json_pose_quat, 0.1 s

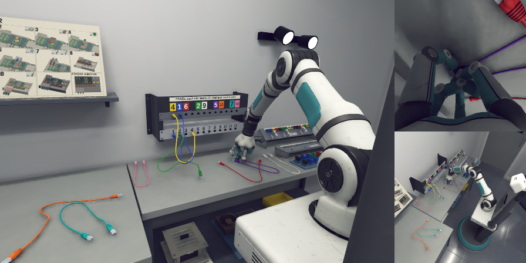R 700 -198 865, 19 8 -98, -44 90 -1, 22, tips 0 -19 133, -14 4 115, 11 16 133, -11 15 131, 21 7 90. Base. Camera -142 447 1308, 87 -40 -27, -41 -91 2
{"arm": {"position": [0.700, -0.198, 0.865], "rotation": [0.103, -0.224, 0.969, 0.020], "gripper": 0.022, "thumb": [0.000, -0.019, 0.133], "index": [-0.014, 0.004, 0.115], "middle": [0.011, 0.016, 0.133], "ring": [-0.011, 0.015, 0.131], "little": [0.021, 0.007, 0.090]}, "base": [0.000, 0.000, 0.000]}

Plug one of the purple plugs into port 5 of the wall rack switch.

{"arm": {"position": [0.699, -0.197, 0.861], "rotation": [0.102, -0.223, 0.969, 0.020], "index": [-0.019, 0.006, 0.107], "ring": [-0.011, 0.015, 0.133], "little": [0.020, 0.007, 0.094]}}
